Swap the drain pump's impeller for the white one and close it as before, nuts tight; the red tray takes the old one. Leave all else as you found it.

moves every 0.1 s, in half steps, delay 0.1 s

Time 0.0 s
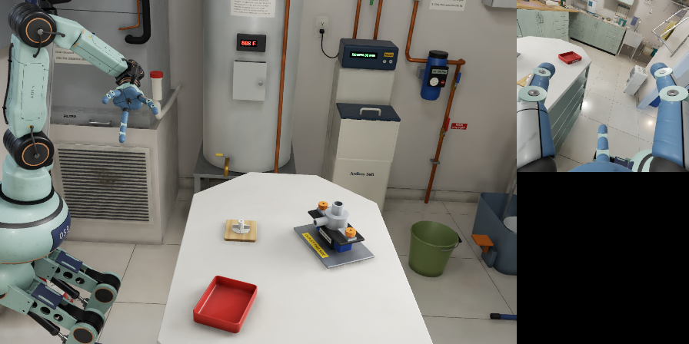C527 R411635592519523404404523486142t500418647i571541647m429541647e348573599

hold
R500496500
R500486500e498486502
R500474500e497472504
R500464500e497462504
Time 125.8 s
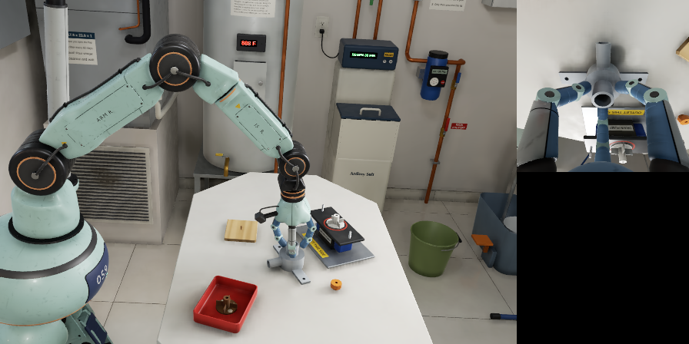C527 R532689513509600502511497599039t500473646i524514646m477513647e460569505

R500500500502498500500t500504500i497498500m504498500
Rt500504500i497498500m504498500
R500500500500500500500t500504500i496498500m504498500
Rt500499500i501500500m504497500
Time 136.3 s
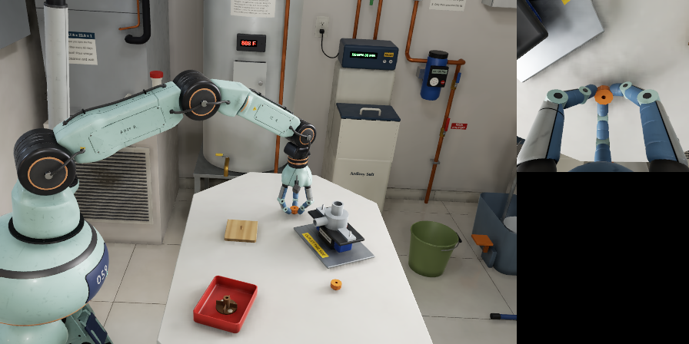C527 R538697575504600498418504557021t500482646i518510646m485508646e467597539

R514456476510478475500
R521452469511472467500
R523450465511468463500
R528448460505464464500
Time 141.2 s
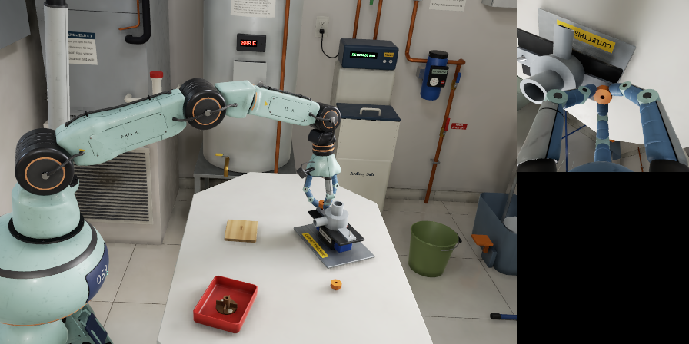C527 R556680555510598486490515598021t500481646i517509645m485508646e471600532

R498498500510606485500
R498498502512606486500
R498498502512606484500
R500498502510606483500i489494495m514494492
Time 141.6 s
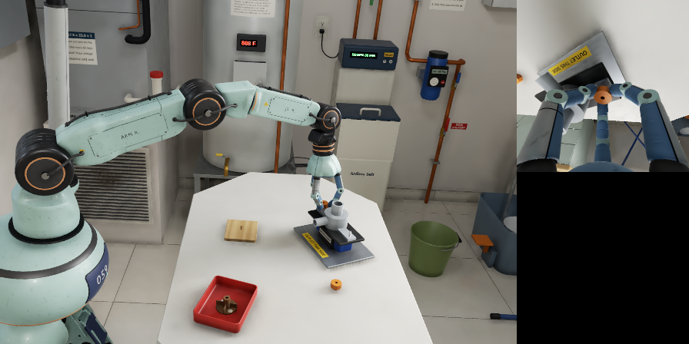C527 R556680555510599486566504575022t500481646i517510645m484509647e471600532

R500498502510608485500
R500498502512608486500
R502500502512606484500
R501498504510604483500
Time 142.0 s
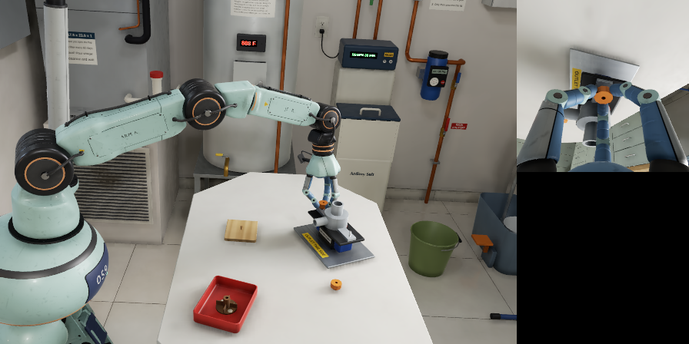C527 R556680555509598486600491504021t500482645i517510645m484509647e471600532

R501498504510604483500t500508496i488493494m513493492
R504500503512606484500
R504498503512606484500
R504498503510606485500
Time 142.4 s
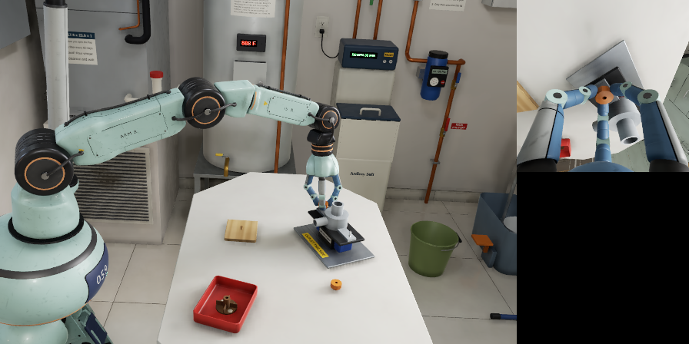C527 R555681555510598486570483431021t500483645i518510646m485509646e470600532

R504498503510606483500
R504498501510606483500t500507498i486493493
R504498501510608483500
R504498499510606483500
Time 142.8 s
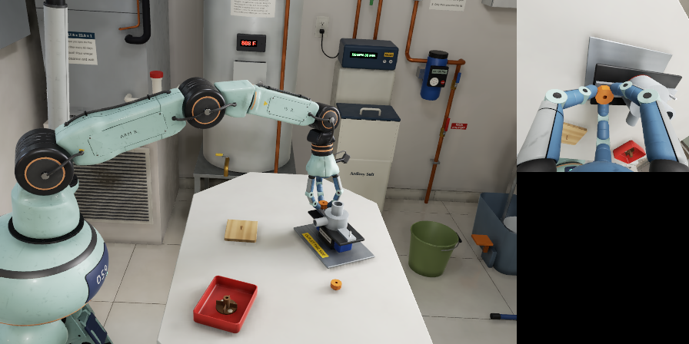C527 R555681555510599486496486401021t500483645i518510646m485509646e470600532

R504498499510606483500
R504498499510598485500m511493495
R504500499505562491500
R503500496503524496500
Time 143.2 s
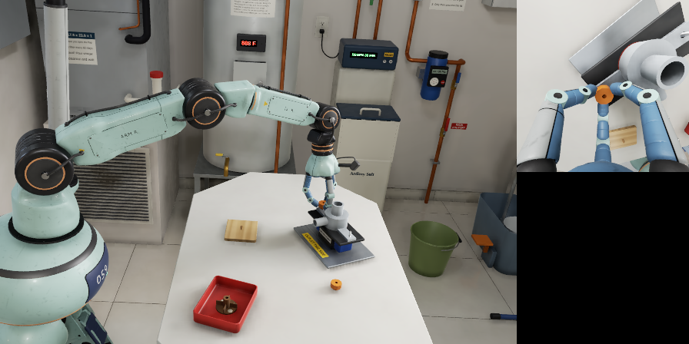C527 R556681556510599486423498436021t500482646i518510646m485509645e471601532

R503498496500504498500
hold
Rt500507497i489496495m509495496
R502496498498494500500t500502499i496498498m503498499
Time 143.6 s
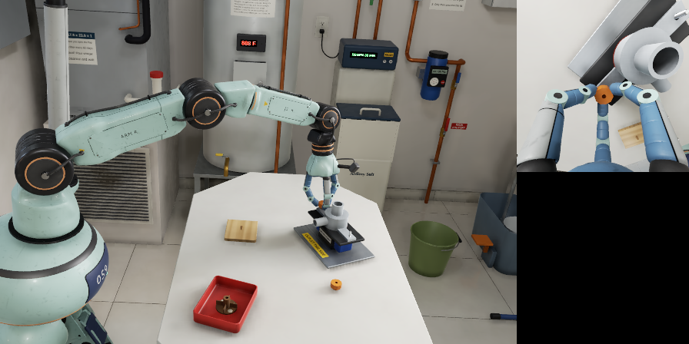C527 R556681556510599486420499440021t500482646i518510646m485509645e471600532

R502494498498488500500t500499500i501500500m499500500
R502492498498476502500t500497500i503501500m498502500
R502492498495458505500t500497500i503501500m498502500
R500494498493428509500
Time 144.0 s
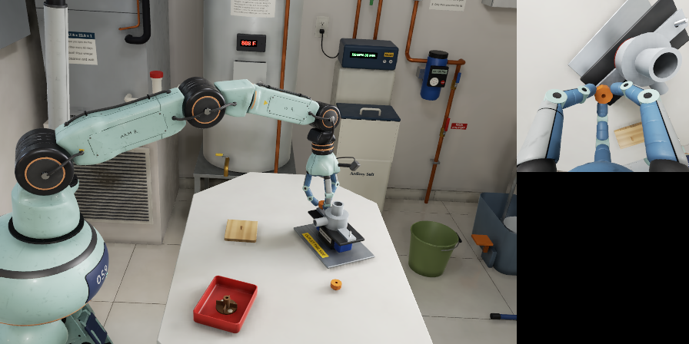C527 R556680555510598486426498433026t500480646i520511647m482509646e470599532

R500498500490402513500i501500500m500500499
R500498500488394514500t500499500m499501500
R500500500488392514500t500498500i500501500m498501500
R500500500488392516500
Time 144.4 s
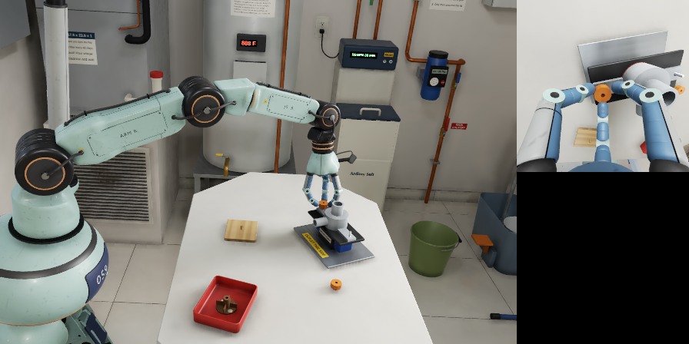C527 R556679555510598486494486401030t500477646i521511647m481511646e470599532

R500500500488390516500
R500500500490392515500m499501501
R500500500490392515500
R500500500488392514500
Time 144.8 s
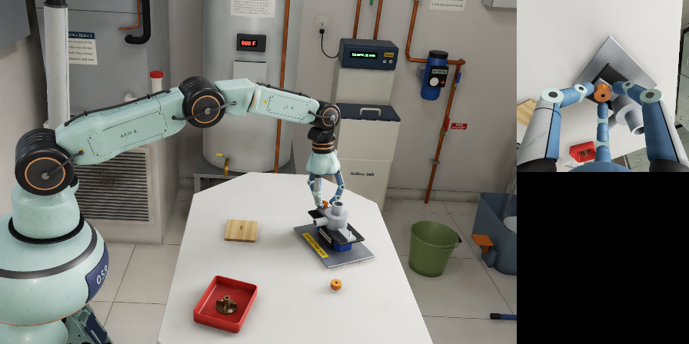C527 R556679555510598486562482424032t500476646i521512647m480512646e470599532

R500500500488390516500
R500500500488390516500
R500500500490392515500
R500500500490392515500
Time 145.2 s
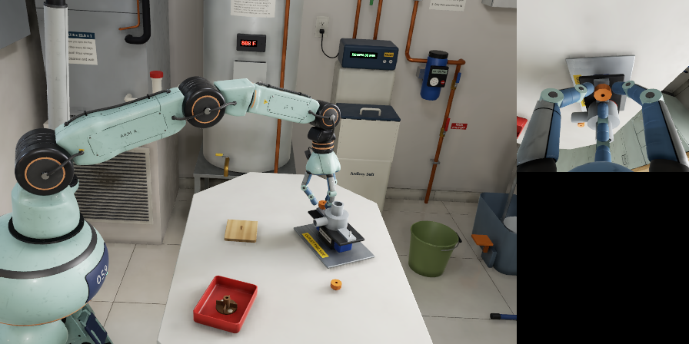C527 R556679555510598485599489496033t500476646i521512647m479512647e470599532

R500500500488390514500
R500500500488390516500
R500498500488390516500
R500500500488392514500
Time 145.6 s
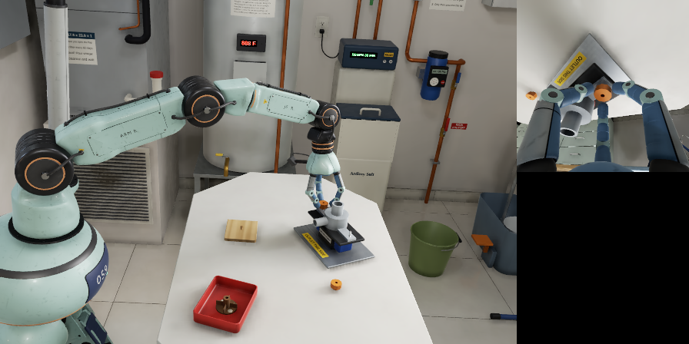C527 R556679555510598486570503571033t500476646i521512647m479512647e470599532

R500500500488392514500
R500500500488390514500
R500500500488390516500
R500500500488392516500
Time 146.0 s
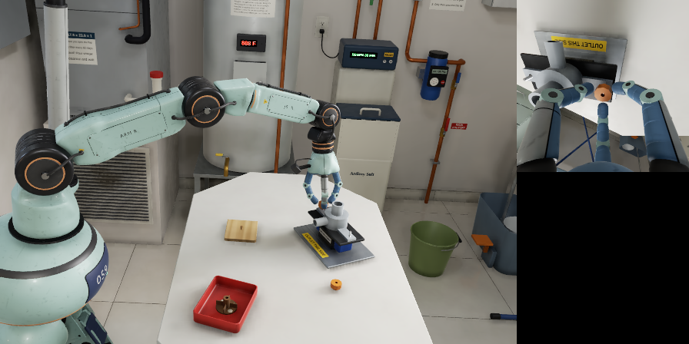C527 R556679555510598486494515599033t500476646i521512647m479512647e470599532

R500502500490392515500
R500502500490390515500
R500502500488390514500
R500502500488390514500
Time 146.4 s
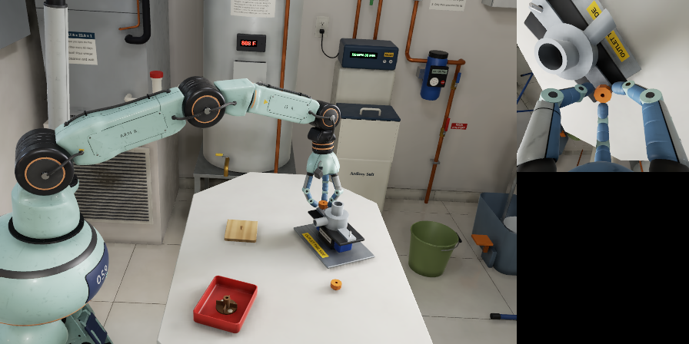C527 R556679555510598486423517561033t500476646i521512647m479512647e470599532

R500504500490398515500
R500502500493436509500
R500500500497478504500
R500500500500496500500
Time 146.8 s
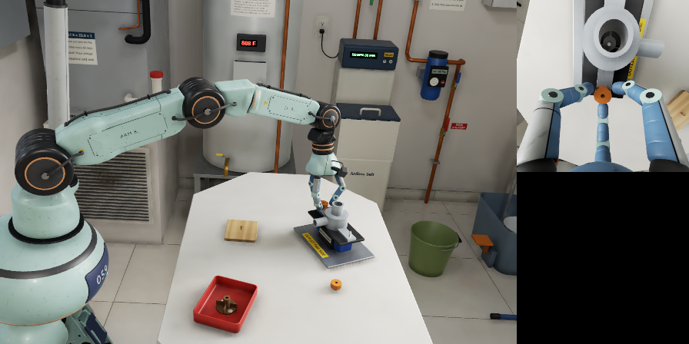C527 R556680555510598486401510497033t500476646i521512647m479512647e470600532

hold
hold
R500502500t500504501i496498500m505497500
R500504500500502500500
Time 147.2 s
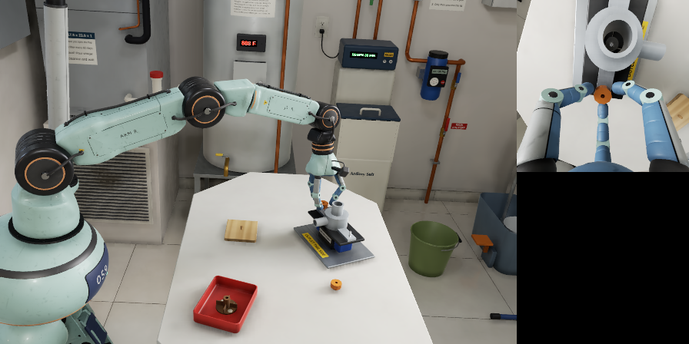C527 R556680555510598486401510495032t500476646i521512647m479512647e470599532

Rt500504500i496498500m505497500
R500500500500504500500t500506500i495497500m501499500
R500500500500508498500t500501500
R500500500502514498500t500504498i495497498m507496497
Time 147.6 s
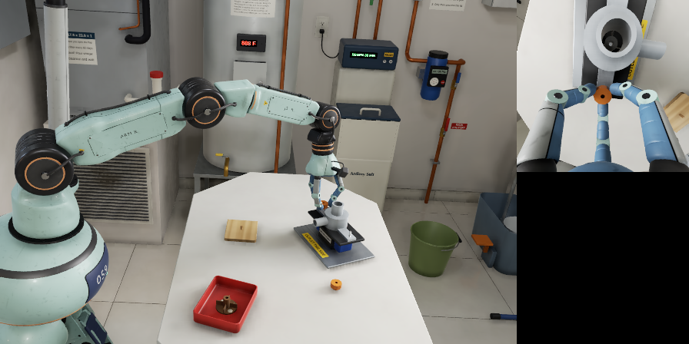C527 R556680555510598486401510499024t500480648i517510648m482511647e470599532

R500500500505530497500t500507496i491495495m511493494
R502502500505550493500t500509496i490495494m512493494
R500500500508576489500m510493495
R500500500510598487500m509492495
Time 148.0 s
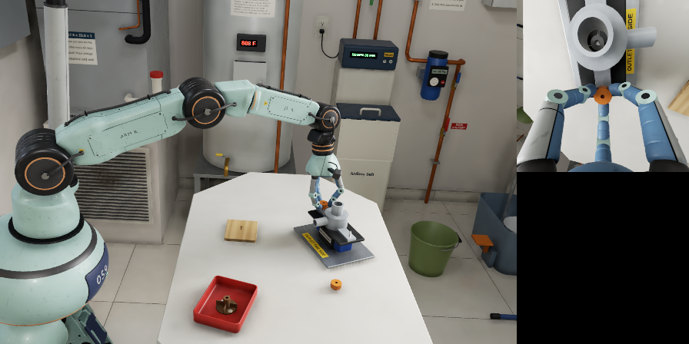C527 R556680555510598486405514528022t500481647i517509646m484511646e470600532

R500500500510606485500
R500500500510608485500t500510496i489495495m511491494
R500498500512606486500t500511495i488495494m513490493
R500498500512606484500
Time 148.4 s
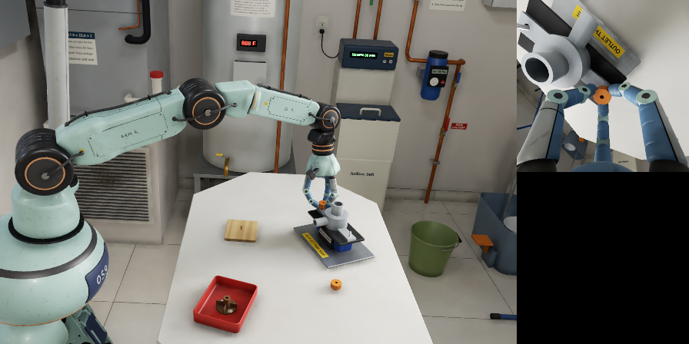C527 R556680555510598485455517588022t500481647i516509645m484510647e471600532

R500500500510608483500i488494495
R500500500510608485500i489494495
R502500500512608486500t500511495m514490492
R500500498512606484500
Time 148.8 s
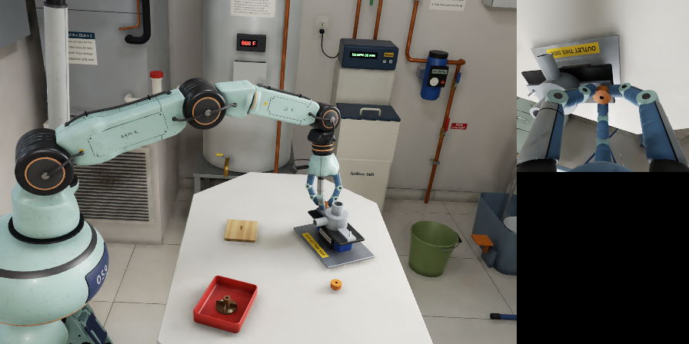C527 R556680555510598485535510593021t500481646i515509645m484510647e471600532

R500500498510608483500
R500500500510608485500
R500500500512608486500
R500500500512608484500
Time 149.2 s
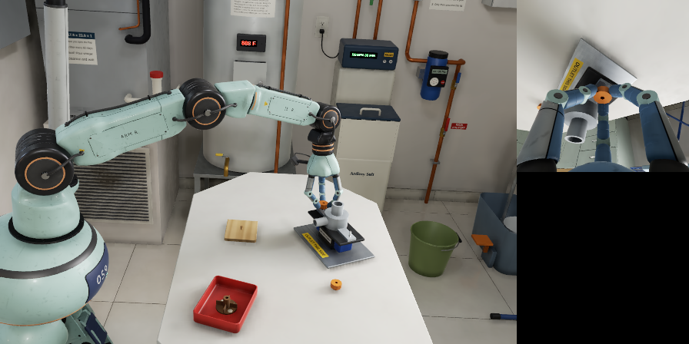C527 R556680555510599486592497538021t500482646i515510645m484510647e471600532

R500500500510610483500i489492495m514488491
R500500500510610483500
R502500500510608483500
R502500500510608485500
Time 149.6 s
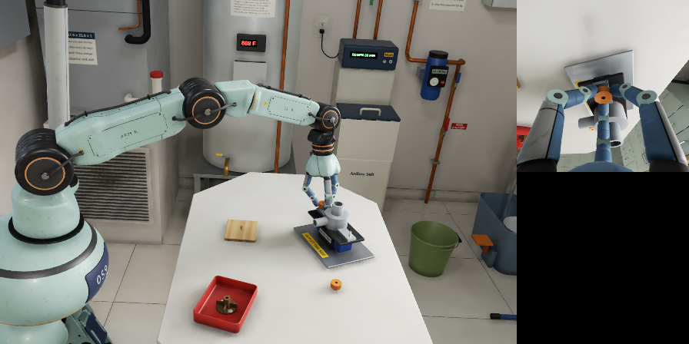C527 R556680555510599486590485458021t500483645i516511646m484511647e470600532

R500500500510608485500
R500500500510606483500
R500502500510608483500
R500502500510606485500
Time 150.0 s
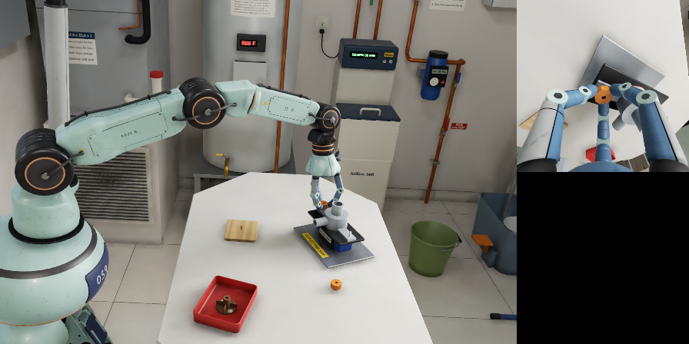C527 R556680555510599486529484406021t500483645i517511647m484511647e471600532

R502500500510608485500t500508497i487491493
R502500500510608483500
R500502500510608483500
R500502500510600485500
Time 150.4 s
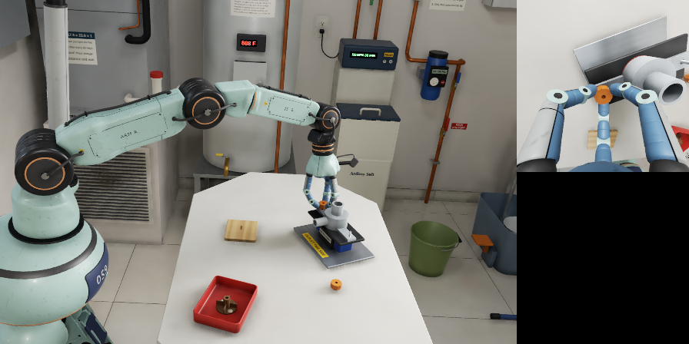C527 R556680555510599486449493414021t500482646i517510647m485510646e471600532

R502500500505562491500i486493492m511488493
R502500500501522496500
hold
hold
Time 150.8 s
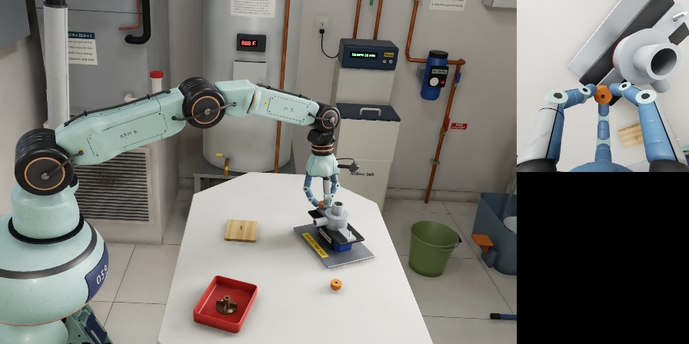C527 R556680555510598486420500440021t500481646i517510647m485510646e470600532

R502498500500494500500t500508497i489494494m508491495
R502496500498488502500t500503499i496498499m503497499
R502494500495476503500t500499500i501500500m500501500
R502494500495458505500t500497500i503501500m498502500
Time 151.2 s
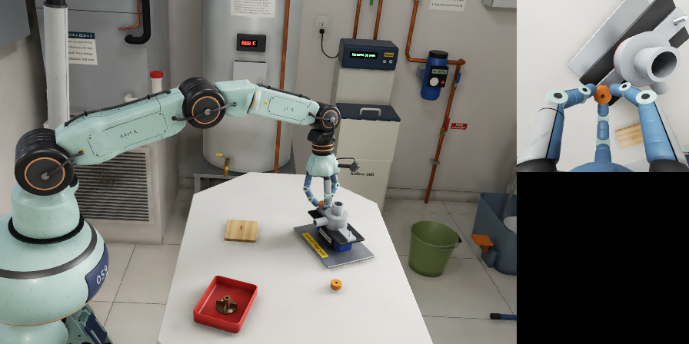C527 R556680555510598486424498435023t500481647i517511647m484510646e470600532

R500494500493428509500t500496499i504501499m498502499
R500496500490404513500
R500500500488394514500t500498500
R500500500488390514500
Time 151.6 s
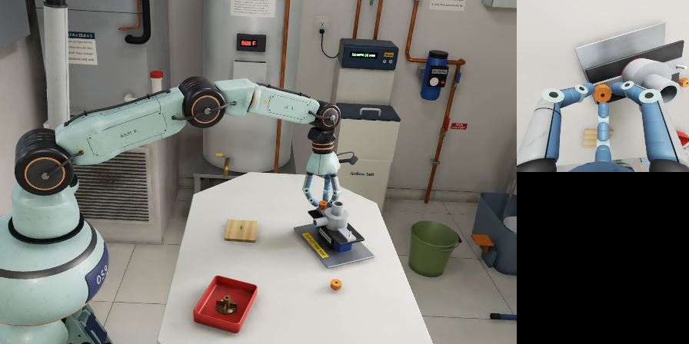C527 R556679555510598486473489404030t500477646i520512646m481512646e470599532

R500500500488390516500i501500500m499500500
R500500500488392516500
R500502500490392515500m498500500
R500500500490390515500m498500501
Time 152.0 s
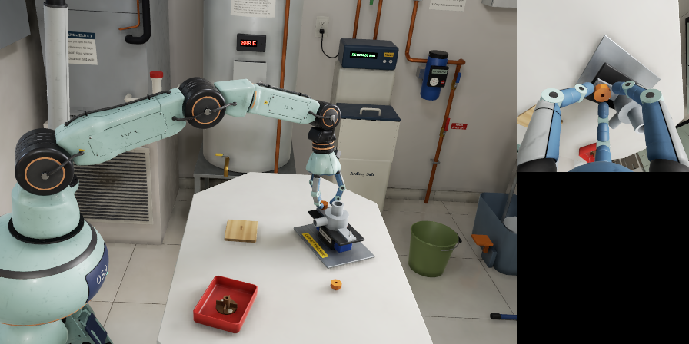C527 R556679555510598485554482418031t500476646i521512646m481512646e470600532

R500500500488392516500
R500500500488390516500t500499500
R500500500490392515500
R500500500490390515500
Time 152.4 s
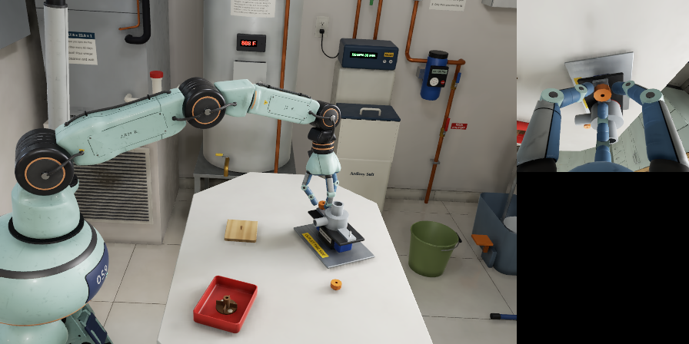C527 R556679555510598486598488485033t500476646i521512646m479512647e470600532

R500500500488390514500
R500500500488392514500
R500500500488390516500
R500500500488392516500
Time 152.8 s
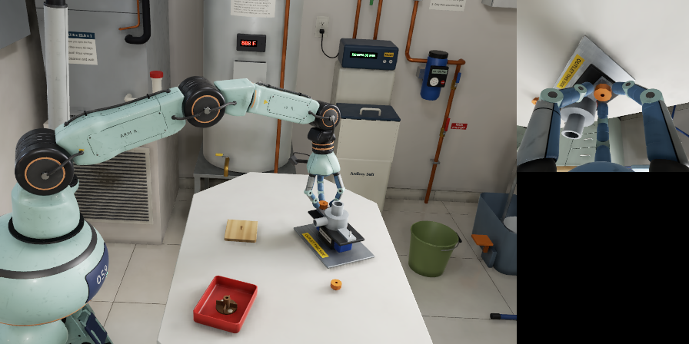C527 R556679555510598486577501564033t500475646i521512646m479512647e470599532

R500500500488392514500
R500500500488390514500
R500500500488390514500
R500500500488392516500
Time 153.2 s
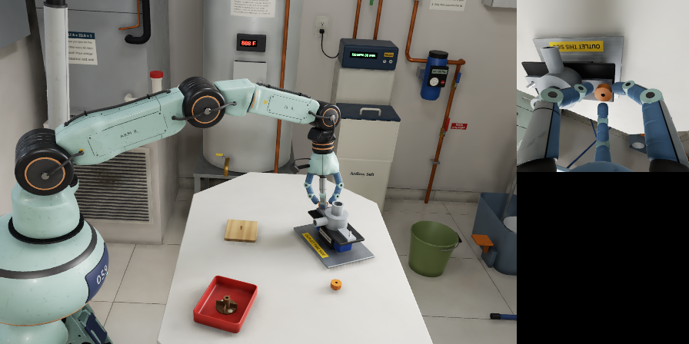C527 R556679555510598486505514599033t500475646i521512646m479512647e470599532

R500500500488392516500
R500500500490390515500
R500500500490390515500
R500502500488390514500
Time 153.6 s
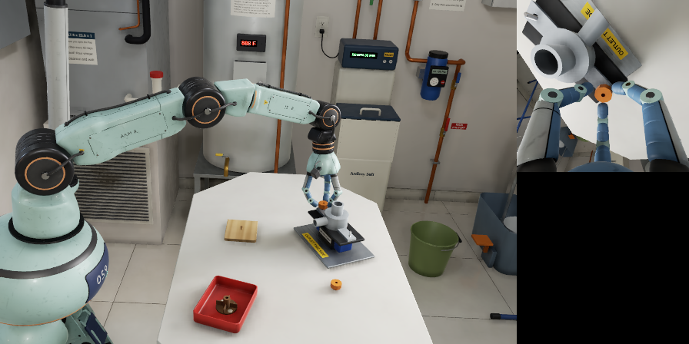C527 R556679555510598486429517569033t500475646i521512646m479512647e470599532

R500504500488392514500
R500504500490398515500
R500502500493438509500
R500502500497478504500
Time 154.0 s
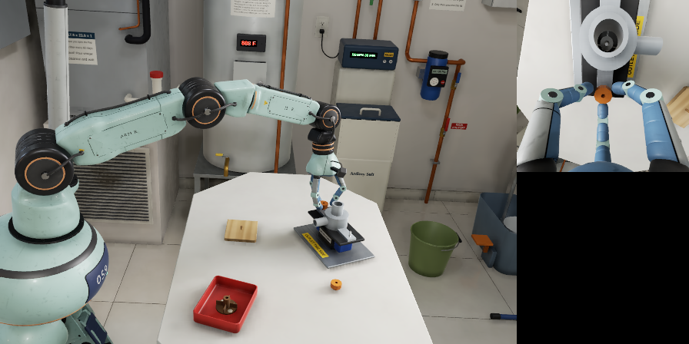C527 R556680555510598486401510497033t500475646i521512646m479512647e470600532

R500500500500496500500
R500500500
hold
Rt500504500i496498500m505497500
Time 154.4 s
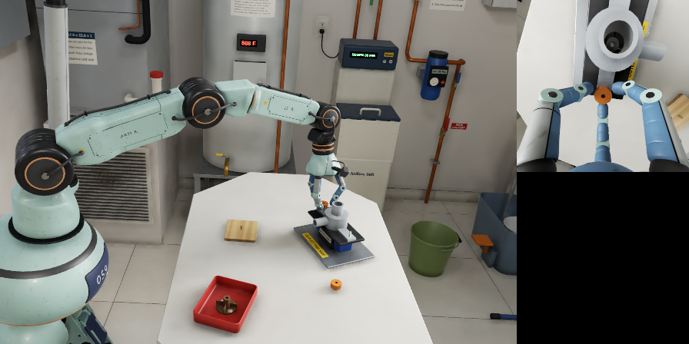C527 R556680555510598486401510495033t500475646i521512646m479512647e470600532

R500502500
R500504500500502500500t500504500i496498500m505497500
R500504500t500504500i498499500m505497500
R500502500500504500500t500504501i500501500m500500499
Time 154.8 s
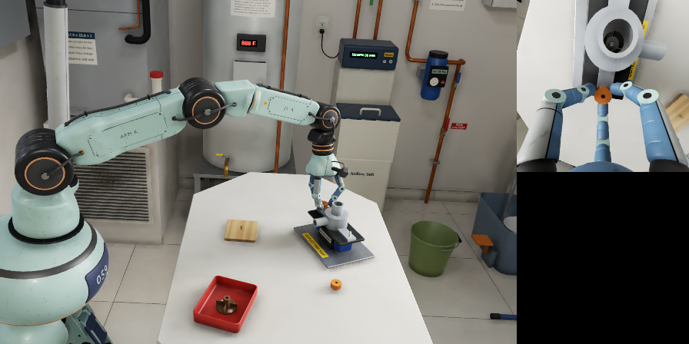C527 R556680555510598486401510496025t500480646i519510647m483510647e470600532

R500502500500508498500t500501500i497499499m503498499
R500504498502514498500t500505497i491495496m509495495
R500502500503530496500t500508495i486492493m514492493
R502500500505550493500t500510495i486492493m515491492
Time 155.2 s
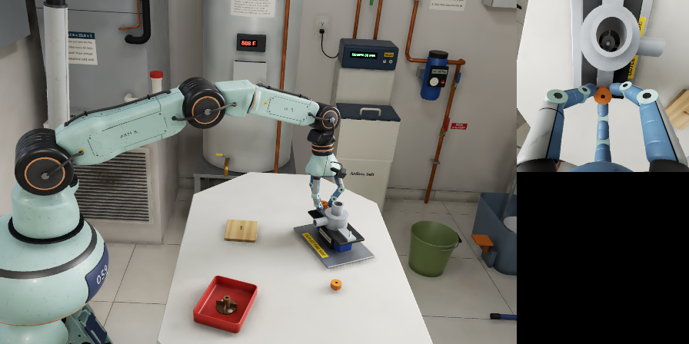C527 R556680555510598486401511509022t500481646i517509646m484510646e471600532

R502500500508576489500m514491493
R500500498510596487500t500508496i487495494m511491494
R500500498512606486500t500510496i486494494m512490494
R500500498512608484500i486495494
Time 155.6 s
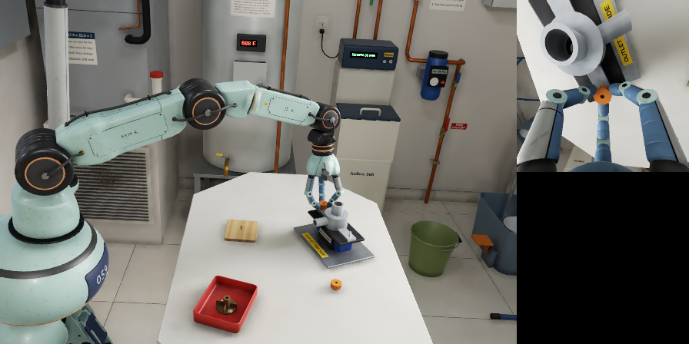C527 R556681555510598486423517562022t500481646i517509646m485510646e471600532

R502500498510608485500m513491493
R502500500510608485500t500510495m513490492
R502500500510608483500
R500500498510608483500i488494495
